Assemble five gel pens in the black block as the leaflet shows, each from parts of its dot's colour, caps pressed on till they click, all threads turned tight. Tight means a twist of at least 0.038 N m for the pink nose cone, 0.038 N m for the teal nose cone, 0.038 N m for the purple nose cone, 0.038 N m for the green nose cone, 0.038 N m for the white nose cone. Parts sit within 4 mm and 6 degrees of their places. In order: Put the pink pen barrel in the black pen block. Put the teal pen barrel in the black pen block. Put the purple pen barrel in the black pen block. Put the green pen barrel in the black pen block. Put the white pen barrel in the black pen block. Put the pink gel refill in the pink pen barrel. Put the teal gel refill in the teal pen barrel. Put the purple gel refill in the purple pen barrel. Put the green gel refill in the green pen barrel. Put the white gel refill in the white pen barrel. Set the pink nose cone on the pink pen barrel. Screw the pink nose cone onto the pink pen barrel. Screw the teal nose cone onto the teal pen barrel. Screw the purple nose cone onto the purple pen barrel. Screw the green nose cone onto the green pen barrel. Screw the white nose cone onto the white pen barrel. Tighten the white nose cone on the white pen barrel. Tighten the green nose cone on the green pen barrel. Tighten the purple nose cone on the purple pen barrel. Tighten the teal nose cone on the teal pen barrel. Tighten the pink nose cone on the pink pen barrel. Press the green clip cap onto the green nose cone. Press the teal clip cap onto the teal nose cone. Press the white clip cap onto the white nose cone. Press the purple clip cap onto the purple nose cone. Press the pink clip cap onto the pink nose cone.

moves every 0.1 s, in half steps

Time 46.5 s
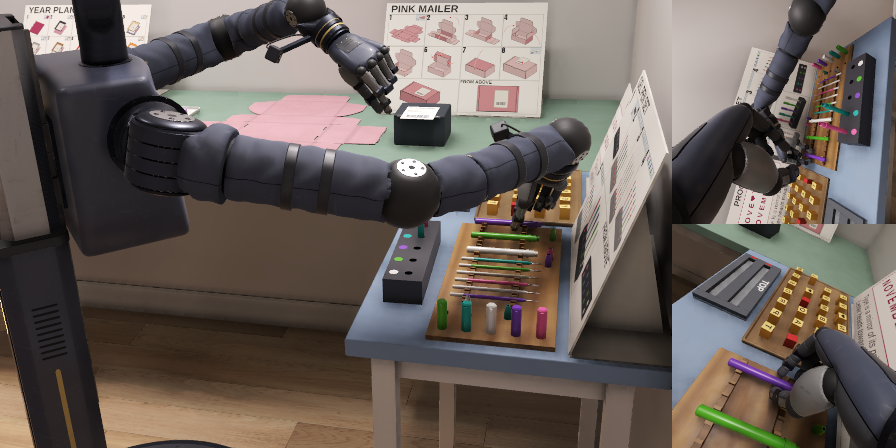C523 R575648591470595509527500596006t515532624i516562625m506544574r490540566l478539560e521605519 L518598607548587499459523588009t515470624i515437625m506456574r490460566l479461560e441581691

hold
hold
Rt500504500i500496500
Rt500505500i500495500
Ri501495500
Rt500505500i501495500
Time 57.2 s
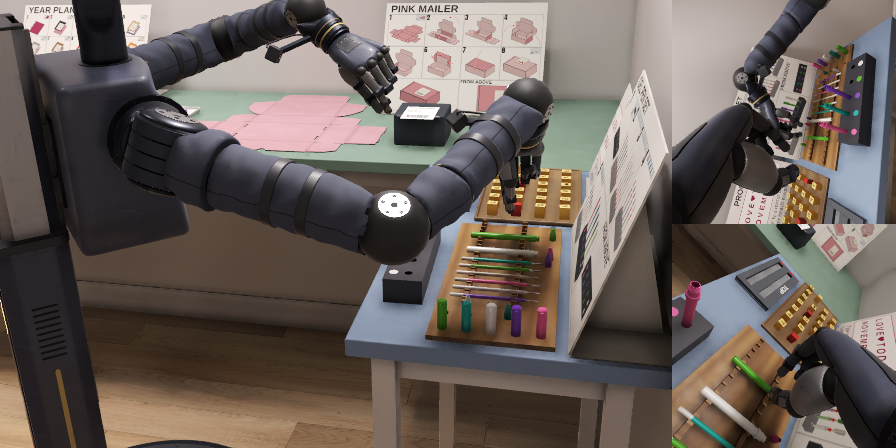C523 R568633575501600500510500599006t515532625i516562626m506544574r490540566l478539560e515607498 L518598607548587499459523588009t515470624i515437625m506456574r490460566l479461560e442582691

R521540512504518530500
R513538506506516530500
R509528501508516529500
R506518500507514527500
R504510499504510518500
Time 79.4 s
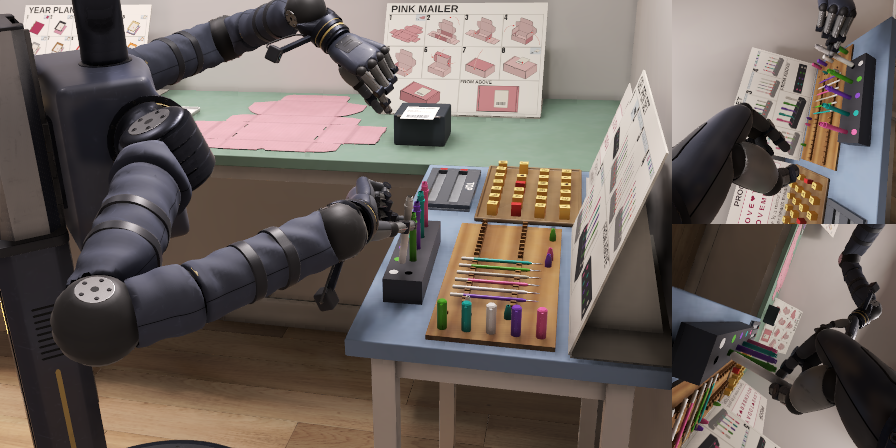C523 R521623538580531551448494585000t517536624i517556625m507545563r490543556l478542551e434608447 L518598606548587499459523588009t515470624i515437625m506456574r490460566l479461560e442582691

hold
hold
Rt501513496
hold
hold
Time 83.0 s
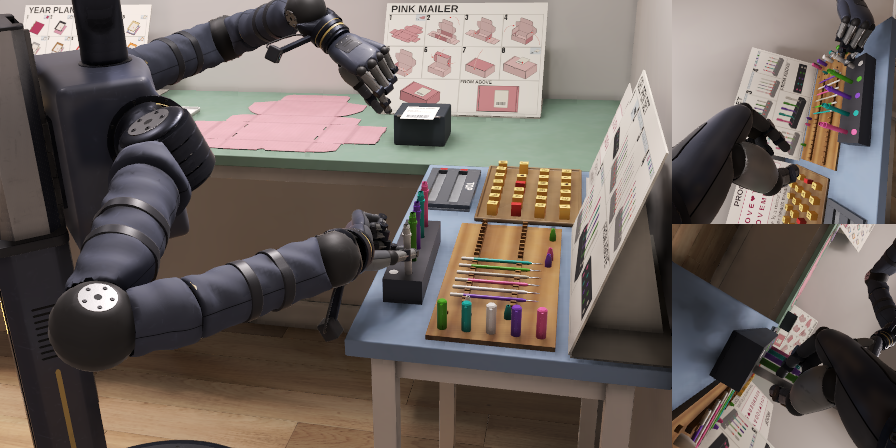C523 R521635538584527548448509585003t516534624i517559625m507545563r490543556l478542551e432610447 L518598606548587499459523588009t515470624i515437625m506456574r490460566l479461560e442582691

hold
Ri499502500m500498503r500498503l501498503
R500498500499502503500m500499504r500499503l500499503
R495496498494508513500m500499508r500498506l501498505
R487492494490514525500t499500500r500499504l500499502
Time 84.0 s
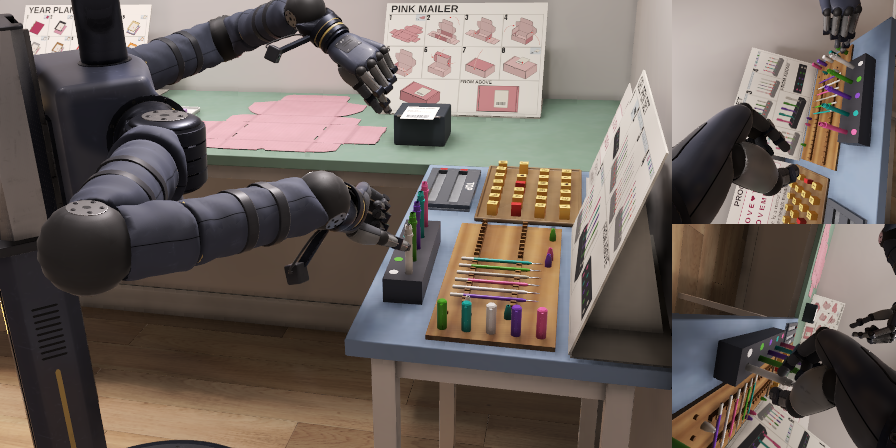C523 R519628532576559527462507592006t515532625i516562626m506543573r490541564l478540558e436585444 L517598606548587499459523588009t515470624i515437625m506456574r490460566l479461560e442582691

R545470484492518530500t500501500i500499500r500500502l501499502
R552478491492518530500t501506499i501495499r500500501l501499501
R556486496494518532500t500501500i500499500r500500501l500499501
R559492499496518531500 L500500500
R558496501496518531500
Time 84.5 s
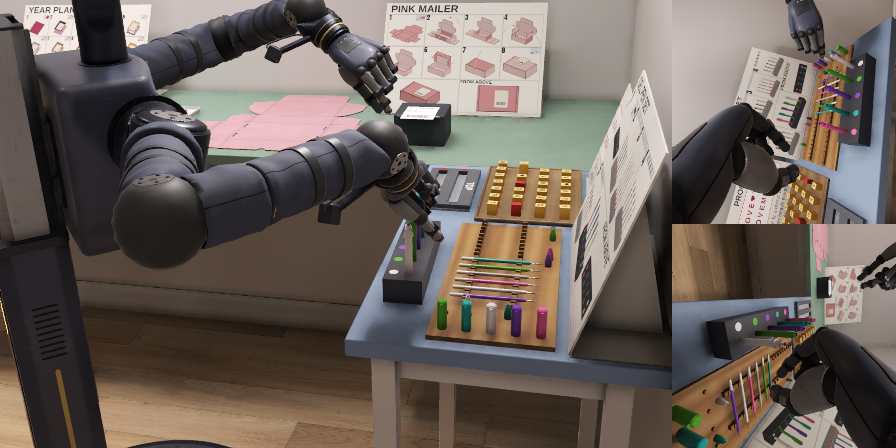C523 R532623529558581512476503597002t515534624i516560625m506543574r490541566l478539559e456581446 L518598606548587499459523588009t515470624i515437625m506456574r490460566l479461560e441582691

R557502506496518531500
R558504508496518531500
R556508510496518531500
R553514513498518530500
R553520518500518532500
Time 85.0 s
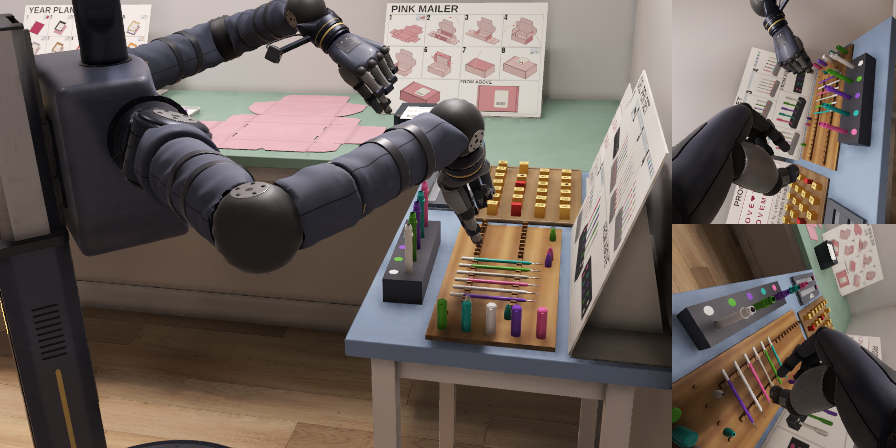C523 R547626531532595501492501600004t515533624i516561625m506543574r490541566l478539559e479587454 L518598606548587499459523588009t515470624i515437625m506456574r490460566l479461560e442582691

R550522516500518532500
R546528518500518532500
R542532517502518531500
R537540515502518531500
R529542511504518530500
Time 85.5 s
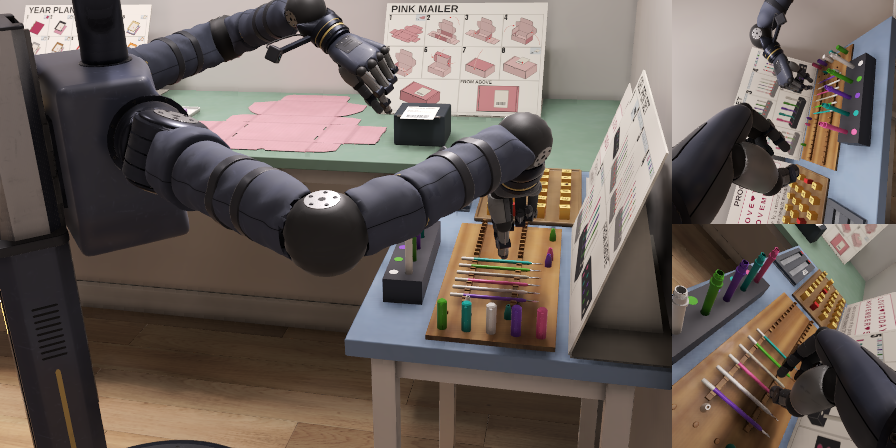C523 R558635535500600500509500600004t515533624i516561625m506543574r490541566l478539559e495595466 L518598606548587499459523588009t515470624i515437625m506456574r490460566l479461560e442582691

R519540506504518530500
R511536502504518530500
R508526499506518530500
R506516500507516527500
R503508501506510517500
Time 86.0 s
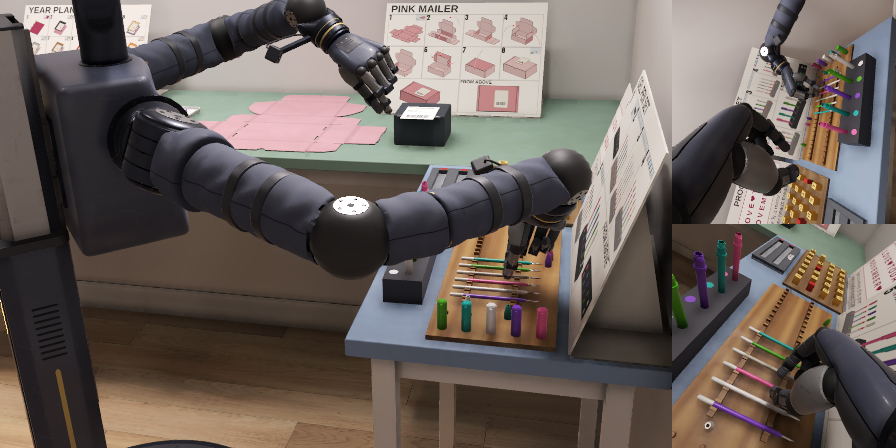C523 R561643536472596508526500597004t515533624i516561625m506543574r490541566l478539559e501600472 L518598606548587499459523588009t515470624i515437625m506456574r490460566l479461560e442582691

hold
hold
hold
hold
R499508498497498499500
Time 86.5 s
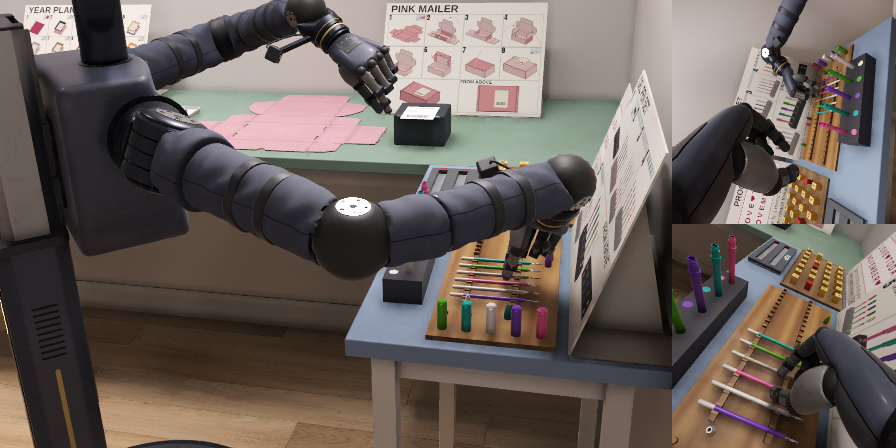C523 R561643537470595509527499596004t515533624i516561625m506543574r490541566l478539559e502600473 L518598606548587499459523588009t515470624i515437625m506456574r490460566l479461560e442582691

R499516498
R499520498
R500520500
R500516500
R500510500
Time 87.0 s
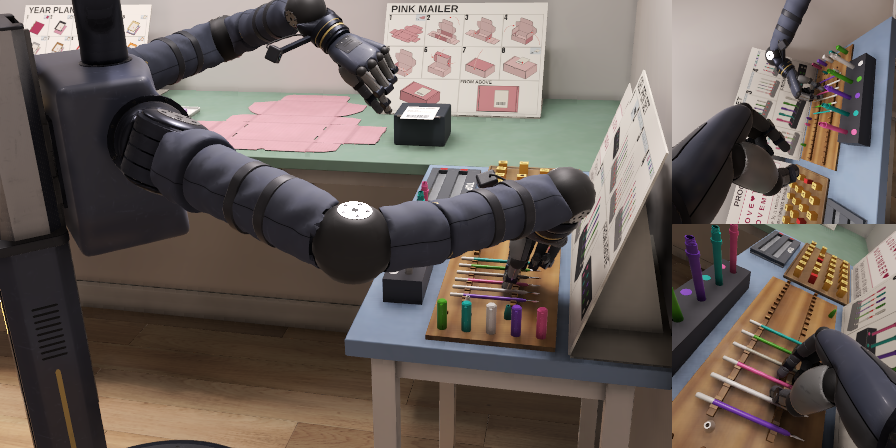C523 R561648536470595508526500596003t515533624i516561625m506543574r490541566l478539559e502601473 L518598606548587499459523588009t515470624i515437625m506456574r490460566l479461560e442582691

hold
hold
Rt500504500i500496500
Rt500505500i500495500
Rt500505500i500495500
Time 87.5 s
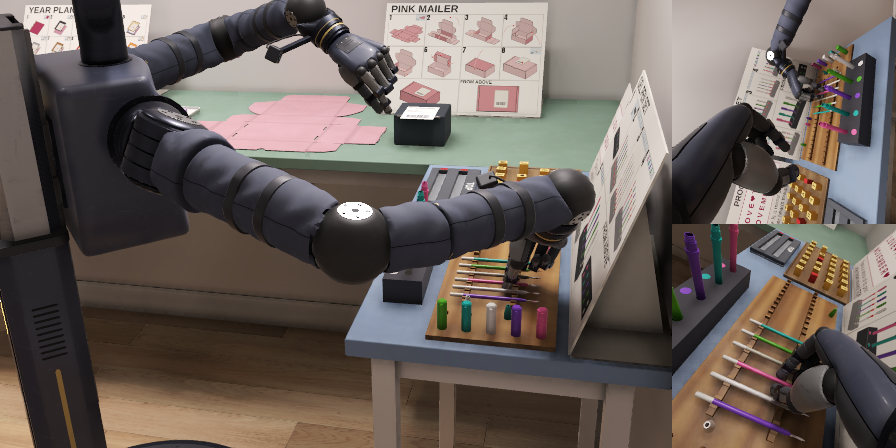C523 R561649536470595508526500596000t515537624i516557626m506543574r490541566l478539559e502601473 L518598606548587499459523588009t515470624i515437625m506456574r490460566l479461560e442582691

R500500500t500505500i501495500
Rt500505500i501494500
Rt500503498i501496498
R501500502t500504498i500495498m500500497r500500497l501501498
hold
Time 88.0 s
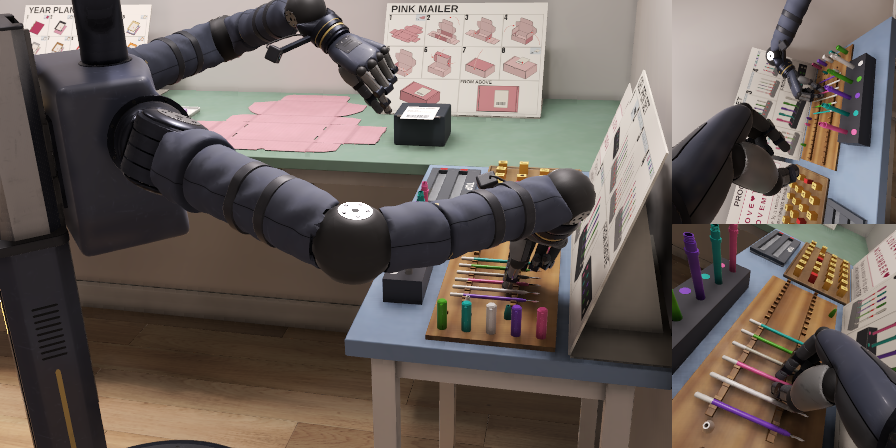C523 R561649536470595508526500596000t515538624i516555626m506543572r490541564l479539558e502602473 L518598606548587499459523588009t515470624i515437625m506456574r490460566l479461560e442582691

Ri501496498m500500497r500500497l501500497
Rm500500497r500500497l500500498
hold
R500498500m500500497r500501498l500501498
R500492500
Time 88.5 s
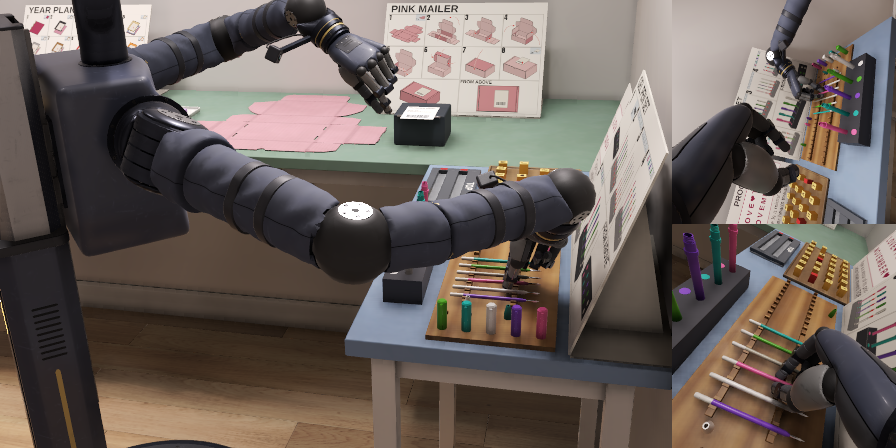C523 R561648536470595508526500596000t515538624i517555625m506544568r490541561l479540555e502602473 L518598606548587499459523588009t515470624i515437625m506456574r490460566l479461560e442582691

R498482501499500498500
R492470507497494486500
R488460515493488475500
R482454521494484470500
R479452526493484468500e488476483
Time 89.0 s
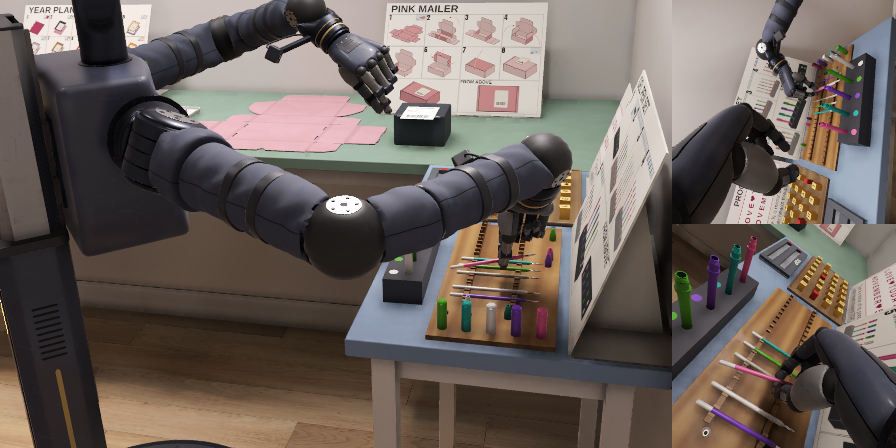C523 R559640539485599503519500598000t515538624i517555625m506543568r490541561l479540555e499598470 L518598606548587499459523588009t515470624i515437625m506456574r490460566l479461560e442582691

R478454529495484468500t501505498i500496499r500500499
R478454529498486469500
R476456529498486471500
R474458530498484471500
R475460532500484468500
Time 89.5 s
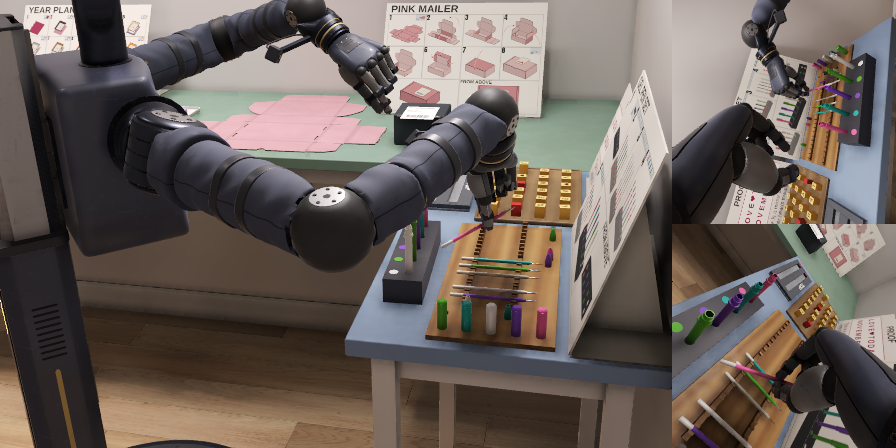C523 R553627548518598500503500600000t515539624i516556625m506543567r490541560l479540554e496594466 L518598606548588499459523588009t515470624i515437625m506456574r490460566l479461560e442582691

R475460532502484468500
R475460532502484470500
R474462534502484470500
R474464534504484469500
R474466534507484470500
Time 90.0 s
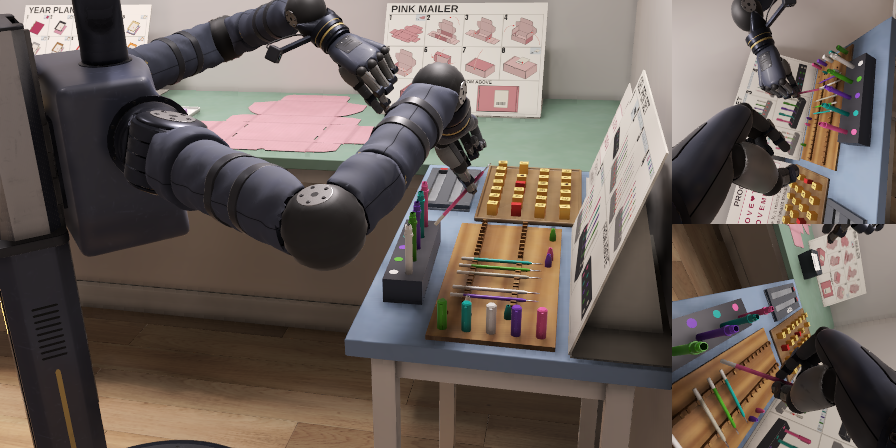C523 R548617556544590506489499599000t515539624i516556625m506543567r490541560l479540554e494592464 L518598606548588499459523588009t515470624i515437625m506456574r490460566l479461560e442582691

R474466534507484470500t502504499
R474466534507484470500
R474468534508484470500
R475470536508486470500
R475472536511486471500
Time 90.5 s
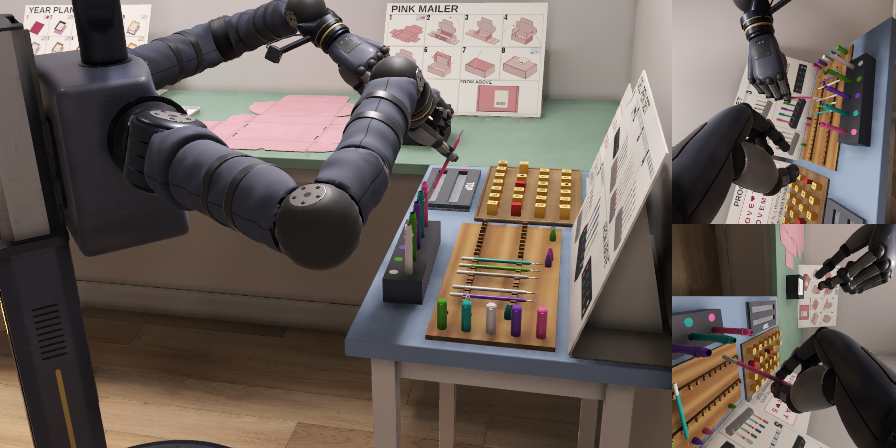C523 R541606568568570521473497596000t516539624i516556625m506543567r490541560l479540554e492591463 L518598606548587499459523588009t515470624i515437625m506456574r490460566l479461560e442582691

R473472537511484471500
R473474537511484471500
R473478539514482472500t500504499
R475484536514482472500
R479488531515484471500
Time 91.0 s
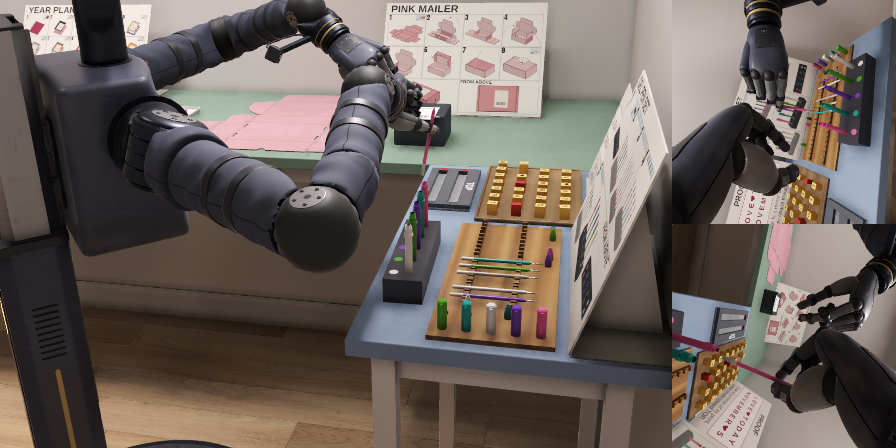C523 R534599579579546540457496590000t516539624i516555625m506543567r490541560l479540554e492592463 L518598606548588499459523588009t515470624i515437625m506456574r490460566l479461560e442582691

R484496522516484473500
R488504515515484476500
R494512506509490484500
R498514501
R500512500
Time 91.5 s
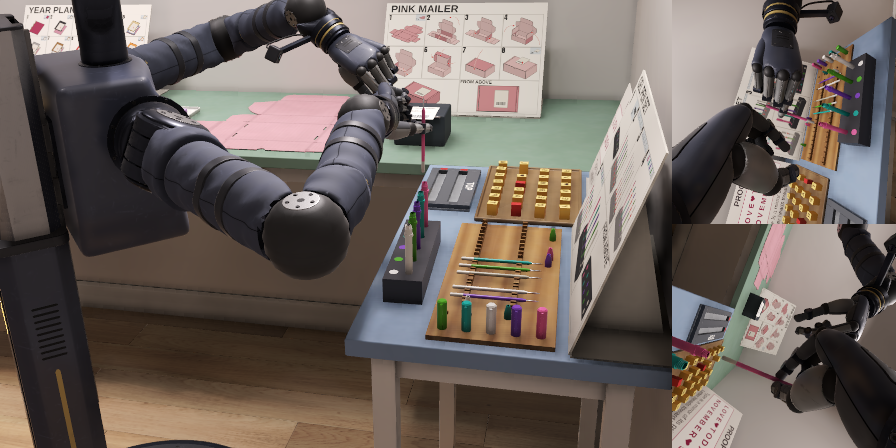C523 R532600582581530551448495585000t516539624i516555625m506543567r490541560l479540554e489593460 L518598606548587499459523588009t515470624i515437625m506456574r490460566l479461560e442582691

R500510500
hold
hold
hold
R500500500497500499500
R501502502496500499500
